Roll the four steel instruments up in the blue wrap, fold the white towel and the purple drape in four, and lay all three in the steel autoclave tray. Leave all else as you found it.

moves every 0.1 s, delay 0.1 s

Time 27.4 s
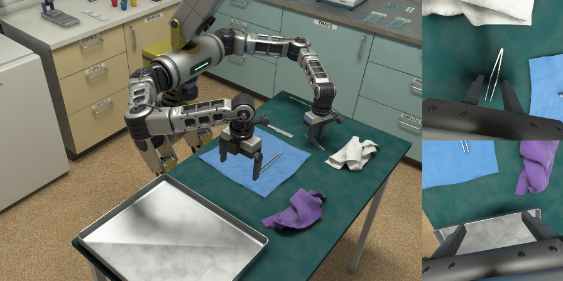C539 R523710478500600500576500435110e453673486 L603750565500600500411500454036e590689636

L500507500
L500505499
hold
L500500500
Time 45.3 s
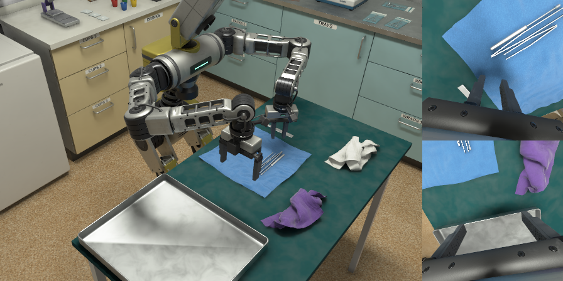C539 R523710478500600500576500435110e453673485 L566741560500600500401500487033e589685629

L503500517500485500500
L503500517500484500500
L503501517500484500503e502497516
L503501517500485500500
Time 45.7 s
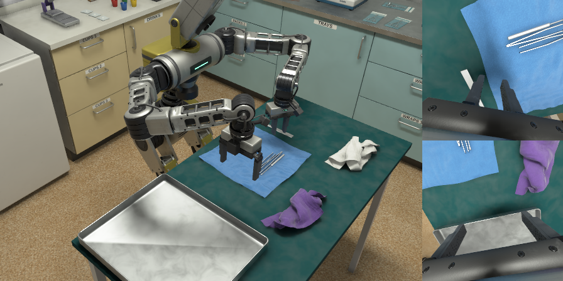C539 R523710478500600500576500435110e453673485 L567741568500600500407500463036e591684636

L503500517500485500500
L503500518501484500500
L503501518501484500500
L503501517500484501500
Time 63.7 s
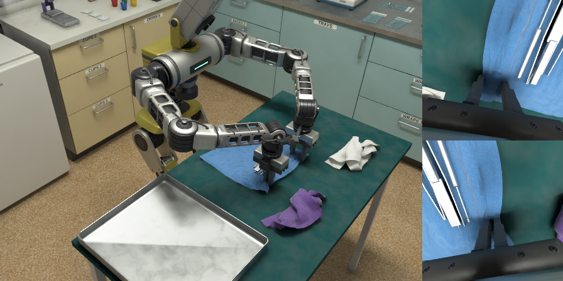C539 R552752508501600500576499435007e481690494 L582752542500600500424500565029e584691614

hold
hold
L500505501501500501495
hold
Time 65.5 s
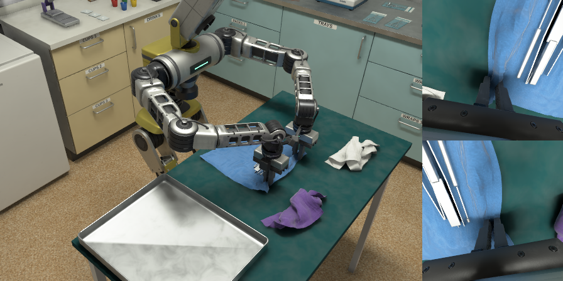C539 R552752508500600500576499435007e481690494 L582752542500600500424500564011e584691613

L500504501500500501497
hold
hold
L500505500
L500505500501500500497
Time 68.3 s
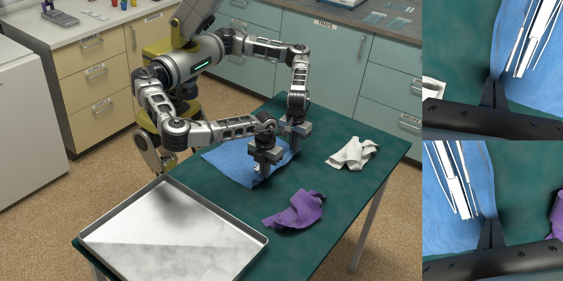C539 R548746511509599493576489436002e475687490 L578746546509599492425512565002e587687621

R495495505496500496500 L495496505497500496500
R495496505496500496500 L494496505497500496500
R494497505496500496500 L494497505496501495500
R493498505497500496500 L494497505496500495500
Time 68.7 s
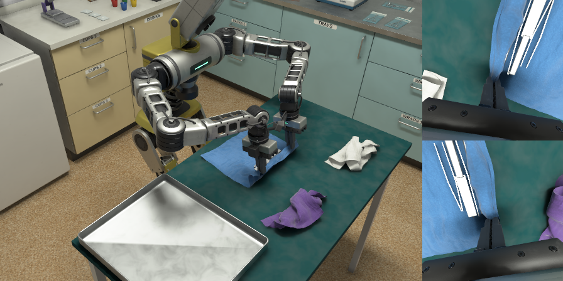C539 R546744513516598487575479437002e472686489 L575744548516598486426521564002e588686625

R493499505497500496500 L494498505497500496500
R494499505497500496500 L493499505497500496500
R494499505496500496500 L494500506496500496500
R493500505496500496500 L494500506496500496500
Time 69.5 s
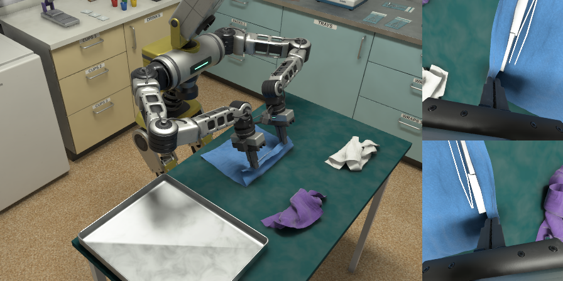C539 R540743518528593476571463440002e467686487 L570743553529592475430538561002e589685629

R493502506496500495500e497498499 L494502506496500496500
R493502505496500495500 L493502506496500495500
R493501505496500496500 L493501506497500495500
R493501505496500496500 L493501506497500496500
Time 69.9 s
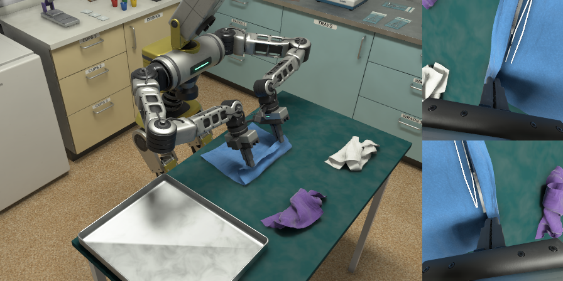C539 R537744521535589471568454442002e466686487 L567744556535589470433546558002e590687630

R496501504 L496501504498500497500
hold
L500500500500500500500
hold
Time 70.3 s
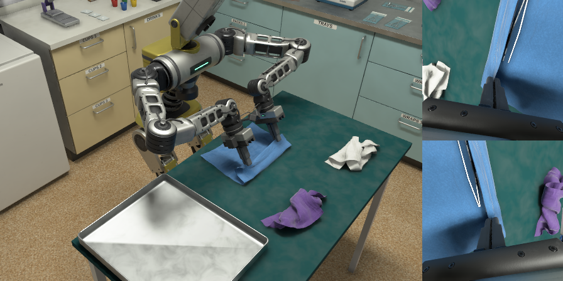C539 R535744522538587468566451444002e466687487 L565744557538587468435550557002e590687630

L500500500
hold
hold
hold
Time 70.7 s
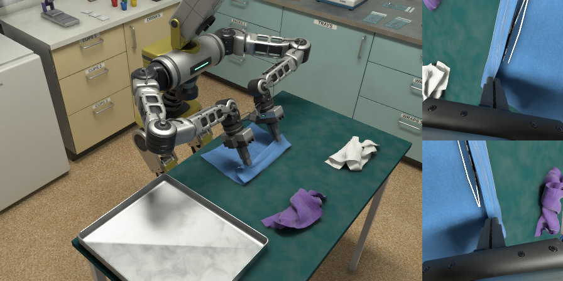C539 R535744522538587468566451444002e466687487 L565744557538587468435550557002e590687630

hold
R498501501499500499500 L498501501499500499500
R496502503498500498500 L496502503498500498500
R496502504498500497500 L495502504498500498500
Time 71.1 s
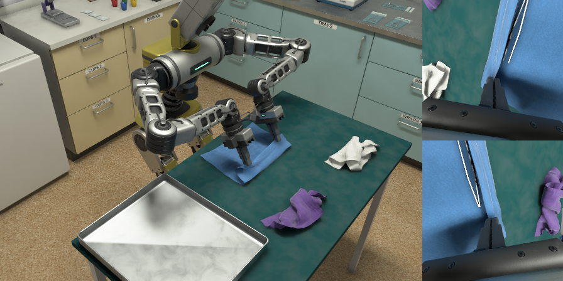C539 R535744522539586468566450444002e466687487 L565745557539586467435551556002e590688630

R496502504498500497500 L496502504498499498500
R496502503498501498500 L496502503498499498500
R496502504498501498500 L495502503498500498500
R496503504498500498500 L495502504498500498500
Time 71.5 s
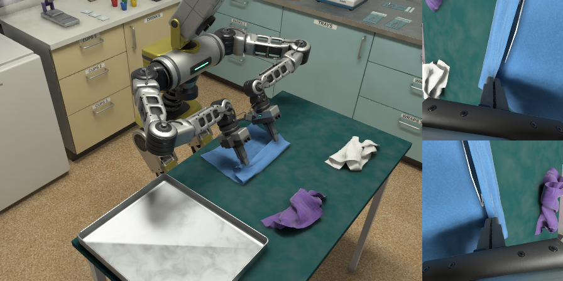C539 R533745524541584465564446445002e466688487 L563745559541584464436554554002e589689630

R496503504498500498500 L495503504498500498500
R496503503498500498500 L496503503499500498500
R496504503 L496503503
R496504503499500499500 L496504503499500499500
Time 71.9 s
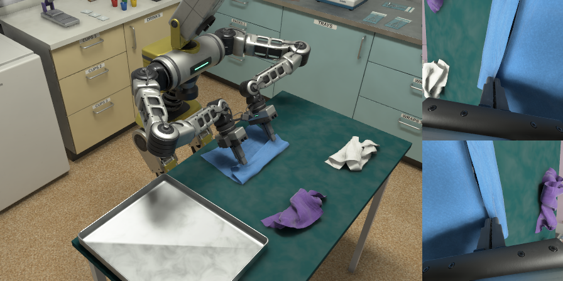C539 R531747526544581462562442447002e467690488 L561747560544582462438558553002e589691629

R496504504499500499500 L496504504499500498500
R496504504499500498500 L496504504499500498500
R496504503499500498500 L496504503
R496504503499500499500 L496504503499500499500
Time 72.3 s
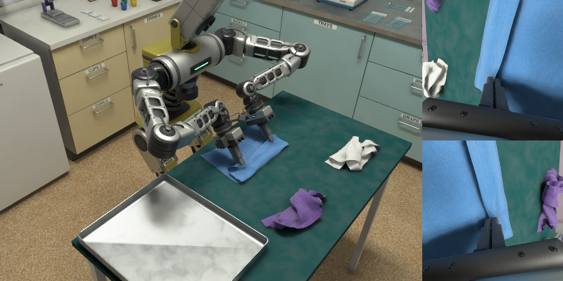C539 R529748527546580461560440448002e467692488 L559748562546580461439560552002e589692629

R496504503499500499500 L496503503499500499500
R497502502 L497502502499500499500
hold
hold
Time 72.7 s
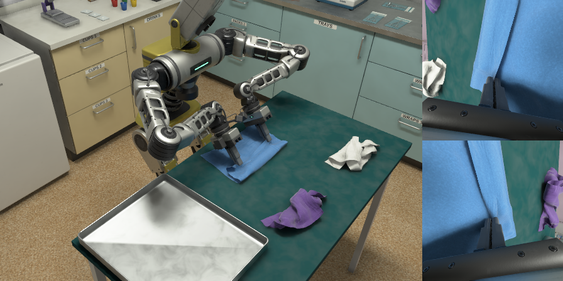C539 R528750528547579460560438449002e468694488 L558750563547579460440562551002e589693628

hold
R502498499499500500510 L502498500500500500510
R503497498499500501518 L504496499500500500518
R502496498 L503496499
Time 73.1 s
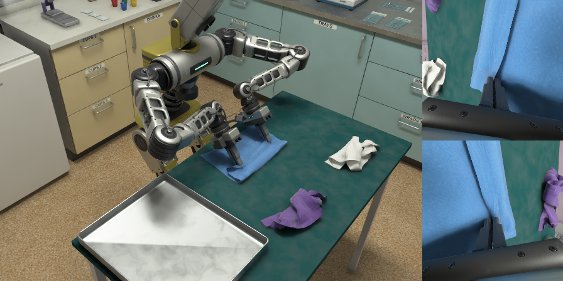C539 R529749528547579460560438449020e468693488 L558749563547579460440562551018e589693629

R501496499 L501496499501500500500
R498493502501500501500 L498493502502500502500
R495489505503500503500 L495489505502500503500
R493487506503500503500 L493487506502500503500e501488500
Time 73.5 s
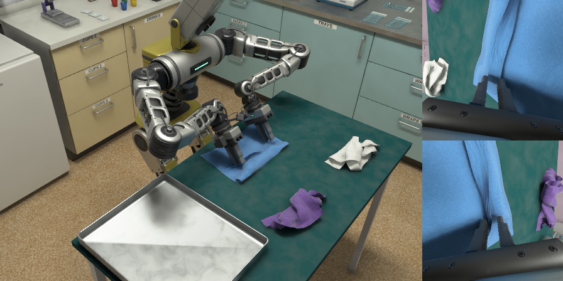C539 R528746528545580461561440448020e468691488 L558746563545580461439559552020e589691629

R493488505502500503503 L493488505503500503503e500489498
R496492503501500502500 L496492503
R499498501501500501500
hold
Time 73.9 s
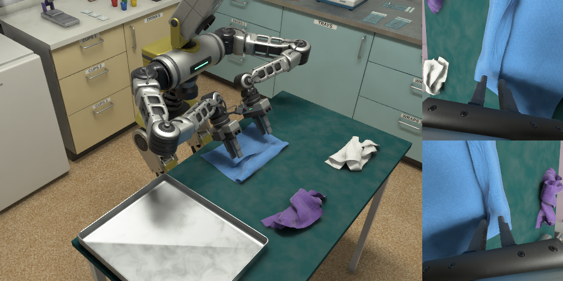C539 R526742530542583463563444447023e468689488 L556742565542583464437556554023e589688629

R500500500
hold
hold
R502497497503500504503 L503498498504500504503
R504494494506500508507 L506495497507500508507
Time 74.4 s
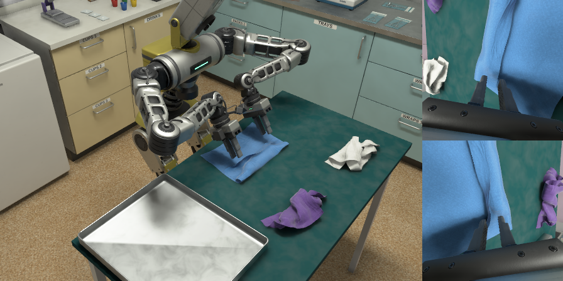C539 R526742530541584464564445446023e467688488 L556742565542584464437555555023e589687629

R505493492508500509500 L508492496507500509500
R505493493508500509504 L508493496507500510504
R504494492508500509500 L508495496508500510500
R505496492508500509504 L508496496508500509503
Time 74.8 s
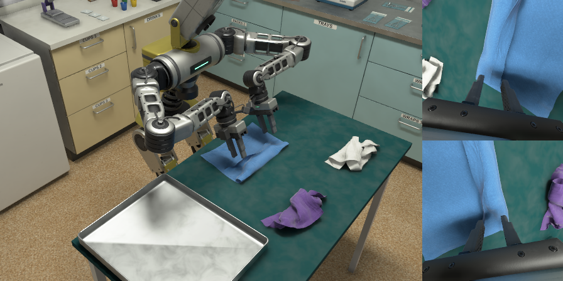C539 R528739527529592475570461440034e464684487 L559739563529592475430538560034e590684632

R507499491508500509500 L509499494508500509500
R508503491508500510503 L510502493508500510504
R508506490509500510500 L511506494508500511500
R508507489509500510503 L512507494508500511503
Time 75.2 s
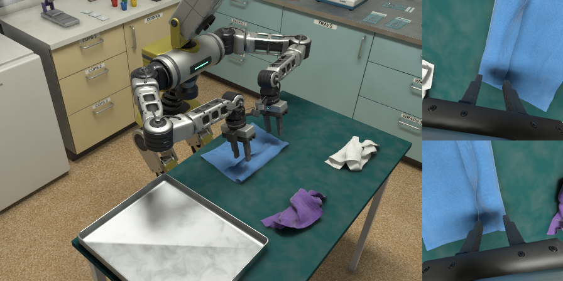C539 R531739523515598487574480436041e465685487 L563739561515598487426519564041e590685631

R508507488508500510500 L512508493509500510500
R508507490508500510500 L511507493508500509500
R505505494505500506500 L506504496504500506500
L502501499
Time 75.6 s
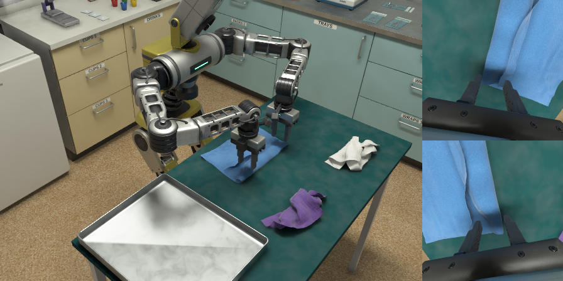C539 R534742518500600500576500435044e469686488 L568742558500600499424500565044e589687627

hold
L500500500500500499500
R499500501 L499501501
R490500509e495495498 L490501508
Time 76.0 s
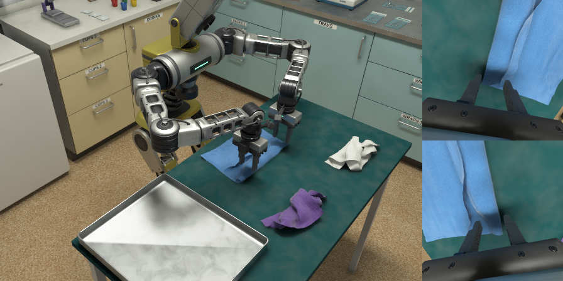C539 R534742518500600500576500435044e469686488 L568742558499600500424500565044e589687627

R480501518e491498497 L481501515
R476501522e491499497 L477501518
R475502522500500500497e492502498 L477501518501500500497e501499506
R476501522e493502498 L477501518e501496505
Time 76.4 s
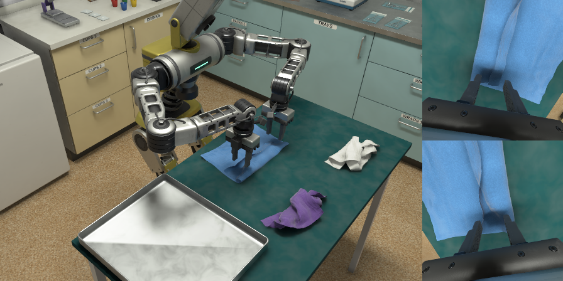C539 R526743526501600500576499435043e465686487 L560743564500600500424500565043e590687631

R476501521e495499499 L476501518
R476502521500500501500e496502499 L476502518
R476502521e497502499 L477501517500500499500
R478503520 L479503516
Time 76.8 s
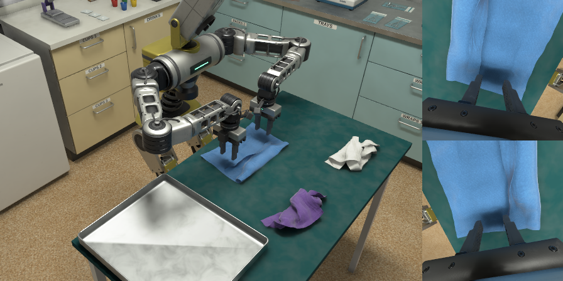C539 R515743536500600499576500435041e463686486 L550743572500600500424500565041e590686632

R480504518 L481505515
R485506514 L486506511
R489509510 L489509508
R492511507500500500500 L493511505
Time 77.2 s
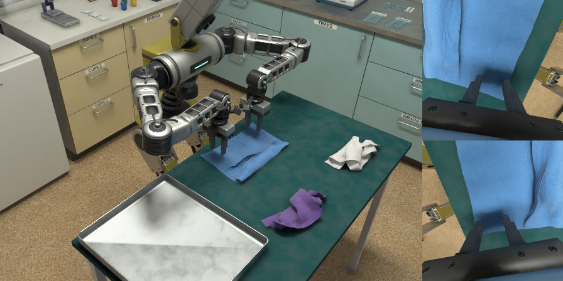C539 R508746543500600499576500435041e463688487 L543746578501600500424501565041e590688632

R494511505 L495511504
R497507502
L499502501
R500500500
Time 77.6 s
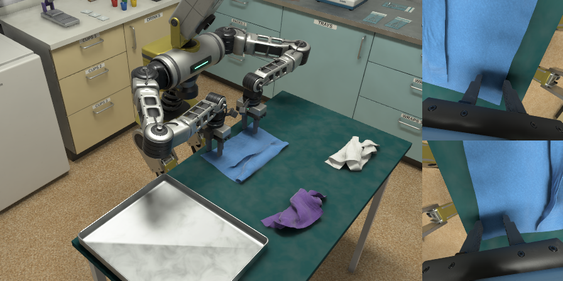C539 R505749545500600499576500435041e463690487 L541749580501600500424500565041e590690632

hold
hold
R500502500 L501502499
R500505500 L501504499
R500506500 L501506499500499501500
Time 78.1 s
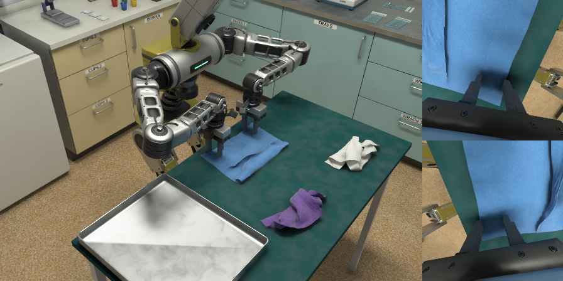C539 R505750545500600499576500435041e463690487 L541750580501600500424500565041e590690632

R500506500 L501505500
L500503500
hold
hold
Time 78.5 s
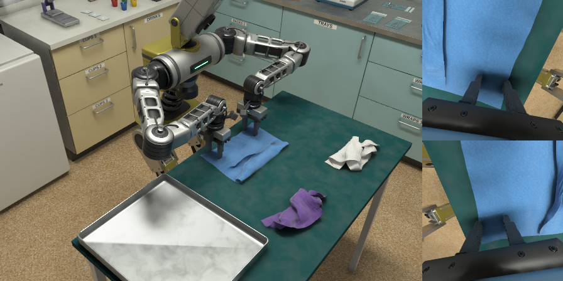C539 R505752545500600499576500435041e463692487 L541752579500600500424500564041e590692633

hold
R500501500 L500501500
L500502500
R500502500 L500503501
R500502500 L500503500
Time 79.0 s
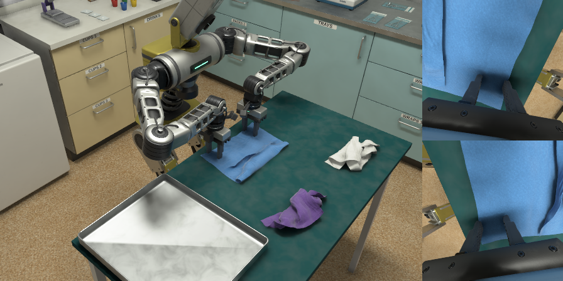C539 R505752545500600499576500435041e463692487 L541752579500600500424500565041e590692633

R500502500 L500504500500500500497
R500502500501500500497
R500503500501500500495 L500503501500500500497
hold
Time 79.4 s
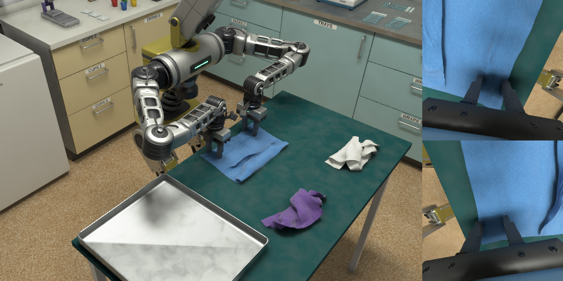C539 R505753545500600500576500435038e463692487 L541752579500600500424500565038e589692633

L501502500
R500502500 L501503500
R500502500500500500496 L501503500501500500496
hold
hold
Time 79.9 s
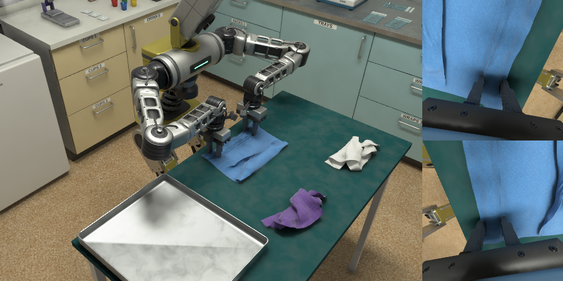C539 R505753545500600500576500435032e463692487 L541752579500600500424500565031e589692632

L500503500500500500500
R501502500500500500495 L500503500500500500496
hold
R500503499
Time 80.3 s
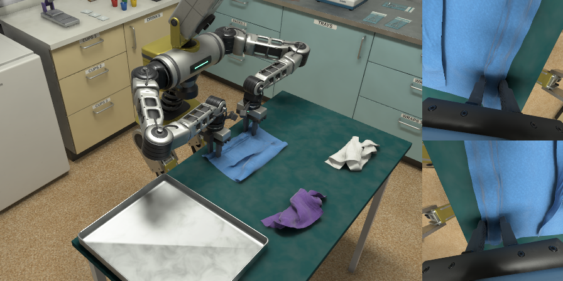C539 R506753545500600500576500435027e463692487 L541752579500600500424500565027e589692632

hold
R500502499500500500496 L500503501500500500496
hold
R500503500
L501503500
R500503500500500500496 L501503500501500500496
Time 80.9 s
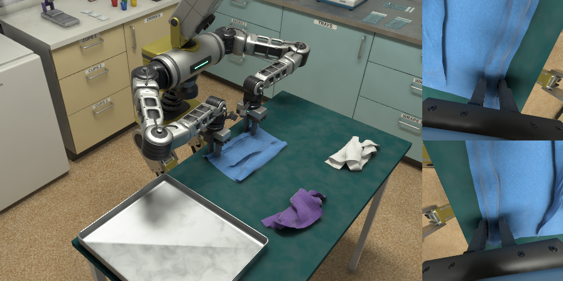C539 R506753545500600500576500435023e463692487 L541752579500600500424500565024e589692633

hold
R500502499
L500503501500500500500
R500503500500500500496 L500503501500500500496
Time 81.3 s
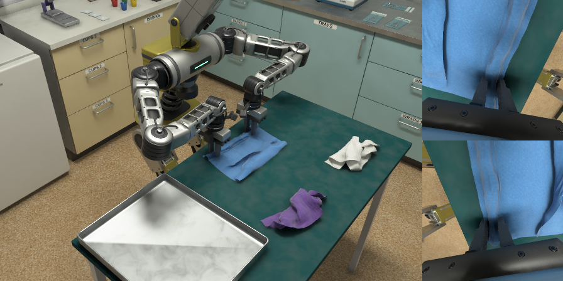C539 R506753545500600500576500435020e463692487 L541752579500600500424500565020e589692633

hold
hold
hold
R500503500500500501496 L501503500500500500495
hold
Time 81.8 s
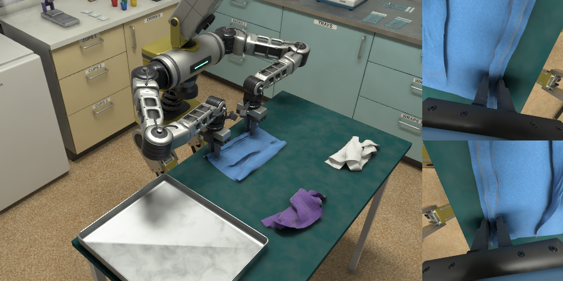C539 R506753545500600500576500435016e463692487 L541752580500600500424500565016e589692633

R500502499
hold
R500503500500500500497 L501504500501500500497
hold
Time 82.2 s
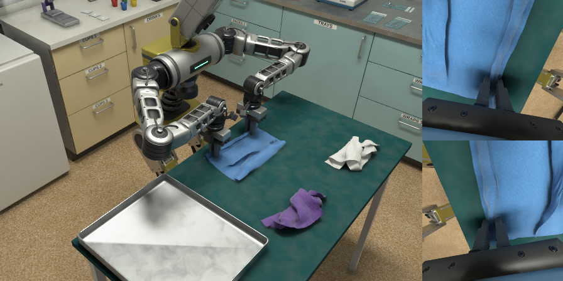C539 R506753545500600500576500435012e463692487 L541752580500600500424500565011e590692633

L500503500500500500500
hold
R500503500500500500497 L501503500500500500497
hold
